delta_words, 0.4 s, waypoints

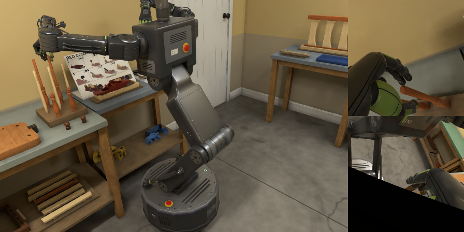R -179 320 1743, 0 100 0, 0 0 -100, 96, tips 15 -12 123, 21 106 124, 4 106 125, -13 107 122, -28 104 102. L -733 372 1454, 1 100 -1, 87 -1 -49, 34, tips 15 -22 124, 23 -71 125, 7 -71 126, -10 -40 66, -21 -39 59. Base. Camera 1443, -3 48 88, 100 7 0

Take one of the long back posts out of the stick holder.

R right 1t500500500 L right 2 near 2 tipaway 0 close 13t502486497i500505499m500506498r500500498l500500499 B500500500
